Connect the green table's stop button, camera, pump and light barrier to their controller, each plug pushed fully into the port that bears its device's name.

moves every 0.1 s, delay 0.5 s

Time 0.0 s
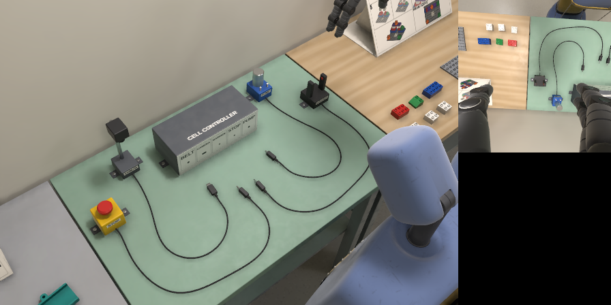C552 R582699517500600500419500441152t500408677i515590678m485590678e673620450

R500499498
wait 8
R499498498t500501500i500499500m500499500
R495500495t500509500i500491500m500491500
R489503490t500512500i500488500m500488500
R480508483t500511500i500489500m500489500
R471512476t500509499i500490499m500490499
R466514471t500507500i500489500m500489500
R462515469t500506500i500489500m500489500
R461516468500499501500t500506500i500489500m500489500
R461516468t500507500i500489500m500489500e486508522
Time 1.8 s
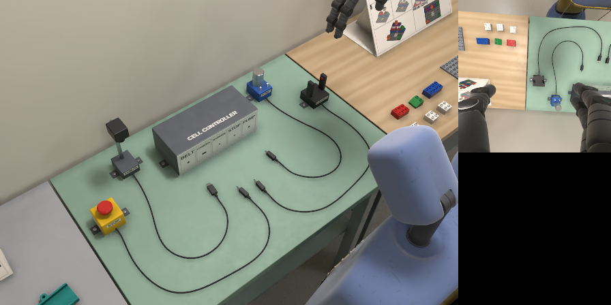C552 R580700515500600500419500441144t500416677i515582679m485582679e672620451

R462516468t500507500i500489500m500489500e484512529
R462517468499499501500t500508500i500489500m500489500e481515533
R461516468t500508500i500489500m500489500e476517537
R462516469t500509500i500488497m500488497e473522541
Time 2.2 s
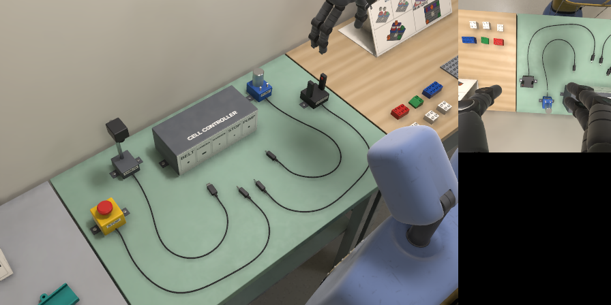C552 R566707504500600501419501441121t500426677i515569678m485569678e667621455

R468513474t500509500i500488492m500488492e475524540
R475510479t500509500i500488487m500488487e477525538
R478508481499499501500t500509500i500488485m500488485e476528539
R483507484t500510495i500489489m500489489e479526533
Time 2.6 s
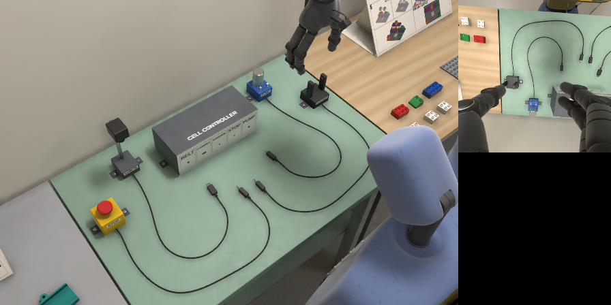C552 R549714491501600501420501440100t500434677i515556678m485556678e657623465

R491504492t500511490i500490494m500490494e490516518
Rt500512485i500491498m500491498
Rt500512486i500494500m500494500
R500498498t500511491
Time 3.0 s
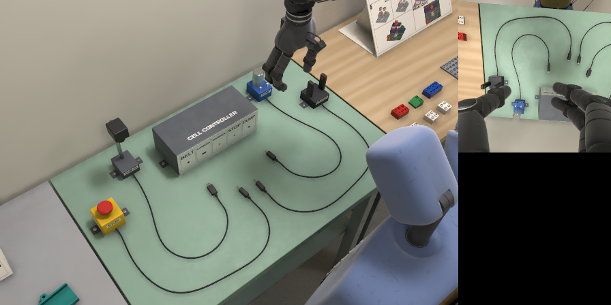C552 R534721481500600501420501440074t500445677i515541671m485541671e645631480

Rt500508496i500499500m500499500
Rt500506499
R499498498t500505500e499504505
R499498497t500499499i500498499m500498499e499505505
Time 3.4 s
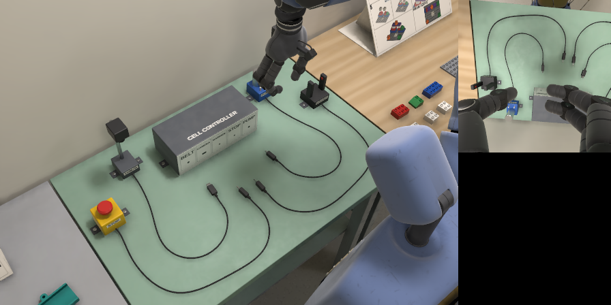C552 R530723477500600500421500439047t500459668i515528660m485528660e639638488

Rt500503500i500499500m500499500e500503503
Rt500502500i500500499m500500499
Ri500501500m500501500
hold
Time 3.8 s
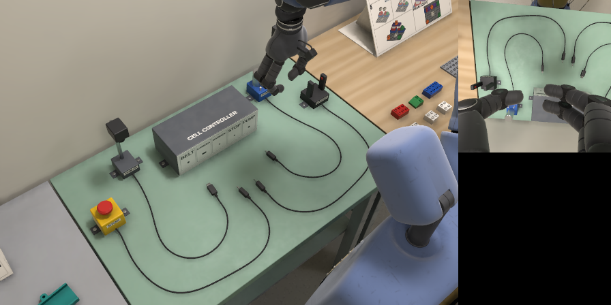C552 R530723477500600500421500439032t500470659i515525660m485525660e639638488

hold
Re501499505
R499500499e500496507
Re500494509
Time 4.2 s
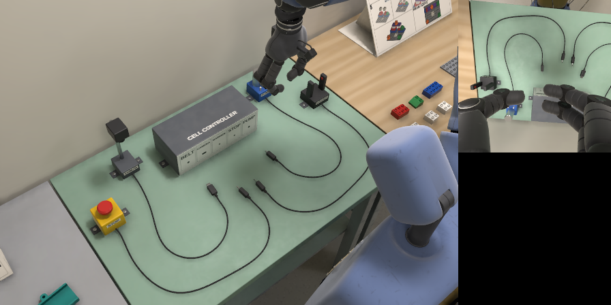C552 R530723477500600500421500439029t500473659i515524660m485524660e639638489

R500500498e500494510
Re501492510
Re501492510
Re500492511
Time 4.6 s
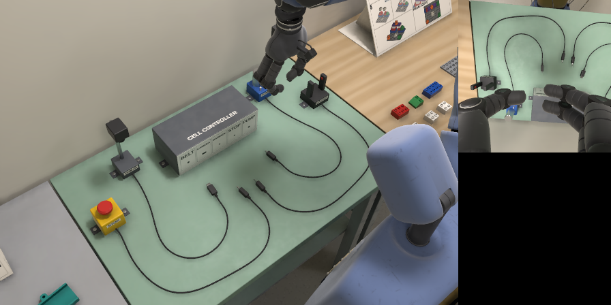C552 R530722477500600500421500439028t500474659i515525660m485525660e639638489

Re500492511
Re501492509
Re501494508
R500498498e501496507
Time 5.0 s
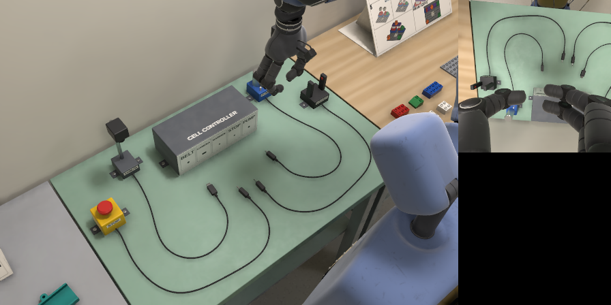C552 R529723477500600500421500439028t500474659i515525660m485525660e638634492

Re501497505
hold
hold
R499498498
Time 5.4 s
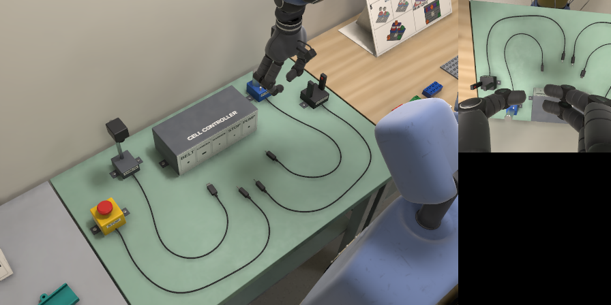C552 R529723477500600500421500439028t500474659i515525660m485525660e637629496

R495500494e497496498
R490504490e490497499
R487505488e485507507
R486506489e480525521
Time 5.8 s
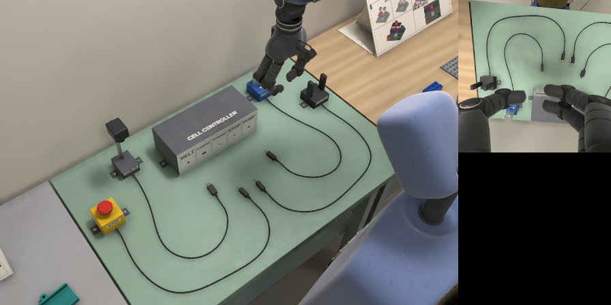C552 R530723477500600500421500439028t500474659i515525660m485525660e637627498

R488506490e479536530
R491506491500500501500e482534527
R494503493e491520515
Re498509506
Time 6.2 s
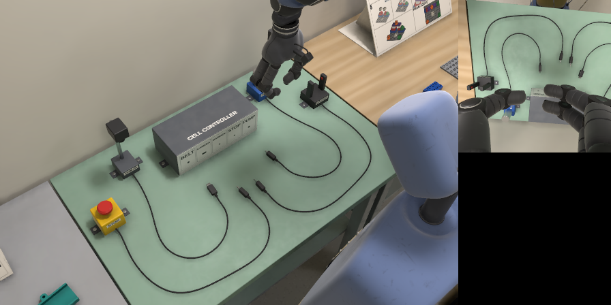C552 R527724474500600500421500439028t500474659i515525660m485525660e634626497

hold
hold
hold
hold
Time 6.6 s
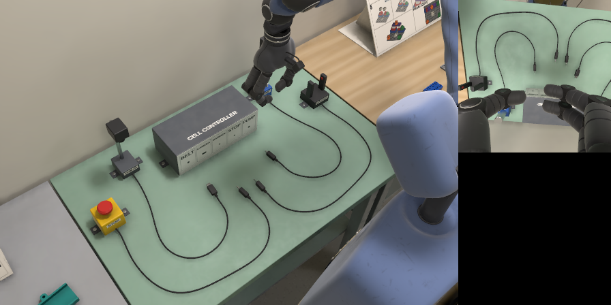C552 R522727471499600500421499439028t500474659i515525660m485525660e626637506

hold
hold
hold
hold
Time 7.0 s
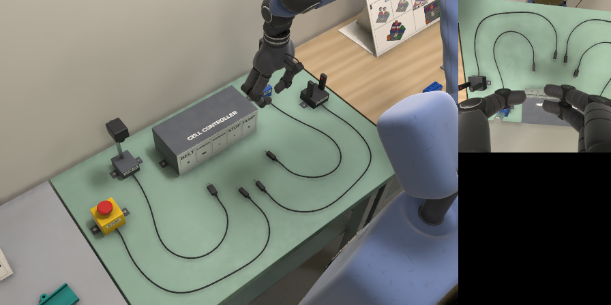C552 R522727470499600500421499439028t500474659i515525660m485525660e624639507

hold
R501499498
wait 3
B499503500
B498511500
B496522500
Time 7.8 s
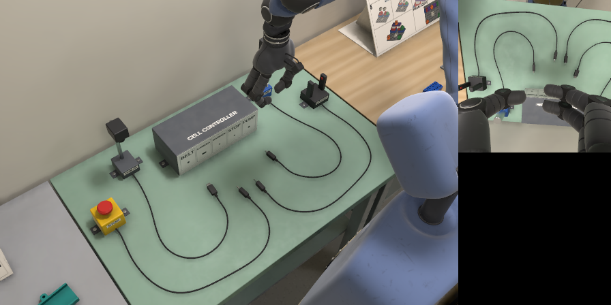C552 R522727470499600500421499439028t500474659i515525660m485525660e625639507

B494533500
B492543500
B490552501
B489558501
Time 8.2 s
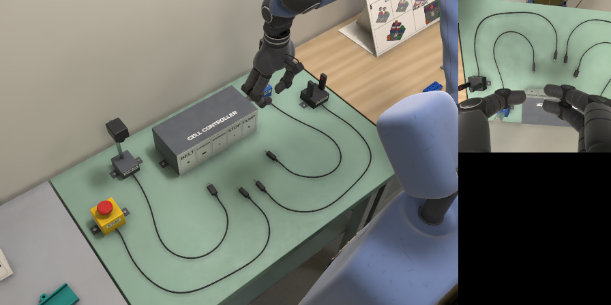C552 R522727470499600500421499439028t500474659i515525660m485525660e624639507

B488562500
B488564500
B488564501
B488561501
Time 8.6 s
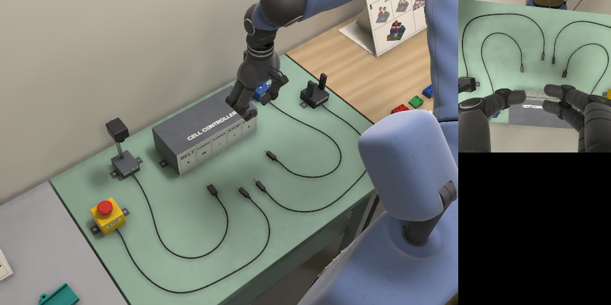C552 R510727457499600500421499439028t500474659i515525660m485525660e614639497

B489556501
B491548501
B493539500
B495528500
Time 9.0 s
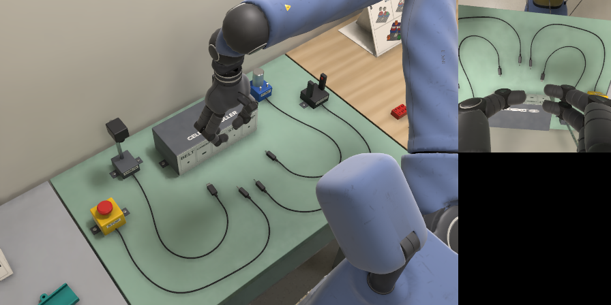C552 R491727437499600500421499439028t500474659i515525660m485525660e596639477

B497517500
hold
hold
hold
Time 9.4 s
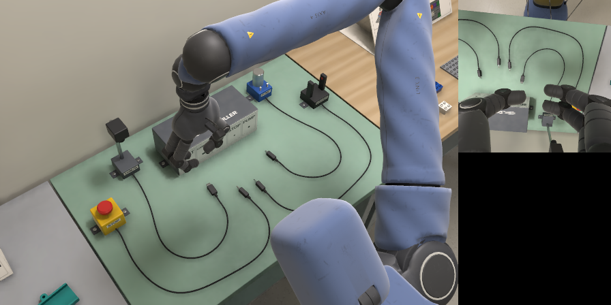C552 R475727420499600500421500439028t500474659i515525660m485525660e580639459

hold
hold
hold
hold
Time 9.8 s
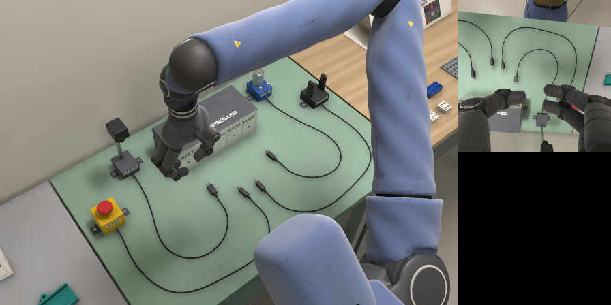C552 R471727416499600500421499439028t500474659i515525660m485525660e574639453

hold
R501503502e504501500
R502509506e508499499
R505517513e513496497
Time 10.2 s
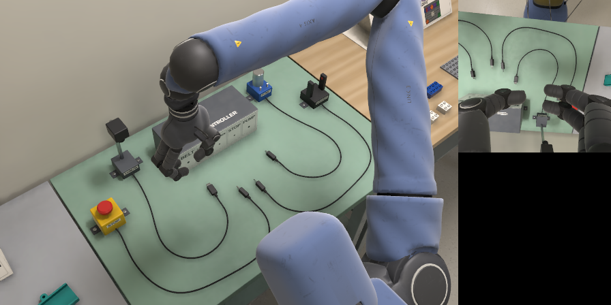C552 R471727416499600500421499439028t500474659i515525660m485525660e574639453

R508524520e517493495
R509531525500499500500e518492494
R510535526e514503502
R509539524e510518512
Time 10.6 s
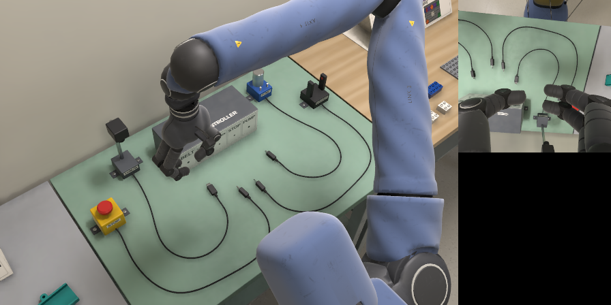C552 R472728417499600500421500439028t500474659i515525660m485525660e574639453

R508542522e507526517
R507544518e503527518
R505544513501499500500e500527518
R504542509
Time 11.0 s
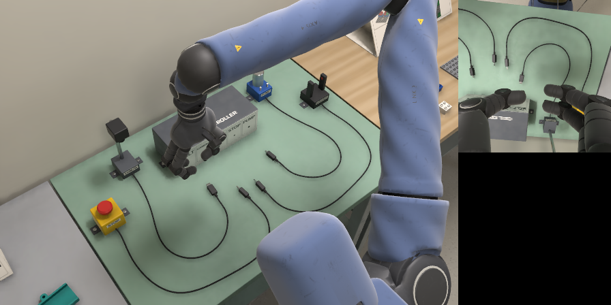C552 R475741426500600500422500438028t500474659i515525660m485525660e580635450

R503537507
R502525505
R502515502
R501506500
